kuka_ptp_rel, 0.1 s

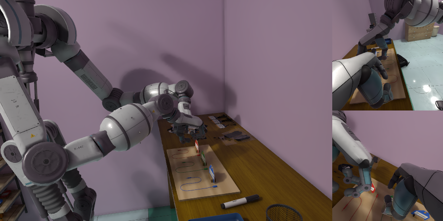R joints 31 22 -43 102 14 -64 39, 655 11 95, 8 17 -98, 97 20 11, 12, tips 24 36 133, 26 80 135, 8 55 93. L joints 30 23 -20 87 72 -88 -40, 580 115 89, -34 -19 -92, -38 93 -5, 5, tips 24 -40 133, 26 -76 135, 8 -55 93. Torso joints 564. Base. Camera 622 -949 535, -8 96 -28, 99 6 -8

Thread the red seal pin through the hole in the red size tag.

R: PTP_REL {A1 0.08, A2 -0.38, A3 -0.61, A4 -0.88, A5 -0.44, A6 -0.07, A7 -0.55}
R: GRIP(11.4)
L: PTP_REL {A1 0.04, A2 -0.03, A3 -0.49, A4 -0.20, A5 -0.21, A6 -0.04, A7 -0.84}
L: GRIP(4.6)
